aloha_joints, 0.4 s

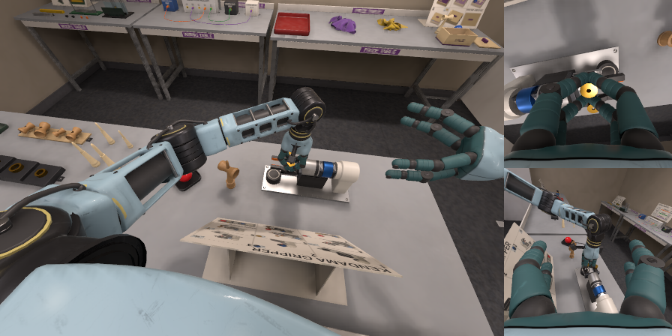R joints 20 44 0 113 116 -74 30, 455 -150 1223, 17 96 -20, 97 -13 21, 112, tips 19 -66 131, 19 66 131, -19 66 131, -19 -66 131. L joints 64 12 -66 73 -120 98 143, 526 41 977, 0 0 -100, -1 100 0, 0, tips 19 7 131, 19 -5 131, -19 -5 131, -19 7 131. Torso joints 790. Base. Camera 123 25 1480, 55 21 -81, 36 -93 0
[1.119, 0.213, -1.148, 1.269, -2.090, 1.715, 2.498, 0.00, 0.019, 0.007, 0.131, 0.019, -0.005, 0.131, -0.019, -0.005, 0.131, -0.019, 0.007, 0.131, 0.355, 0.773, 0.000, 1.978, 2.022, -1.285, 0.532, 1.00, 0.019, -0.066, 0.131, 0.019, 0.066, 0.131, -0.019, 0.066, 0.131, -0.019, -0.066, 0.131, 0.790, 0.000, 0.000, 0.000]

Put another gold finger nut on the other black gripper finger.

[1.113, 0.208, -1.151, 1.254, -2.089, 1.706, 2.491, 0.00, 0.019, 0.001, 0.128, 0.019, 0.004, 0.127, -0.019, 0.005, 0.126, -0.019, -0.001, 0.127, 0.355, 0.773, 0.000, 1.978, 2.022, -1.285, 0.532, 1.00, 0.019, -0.066, 0.131, 0.019, 0.066, 0.131, -0.019, 0.066, 0.131, -0.019, -0.066, 0.131, 0.790, 0.000, 0.000, 0.000]
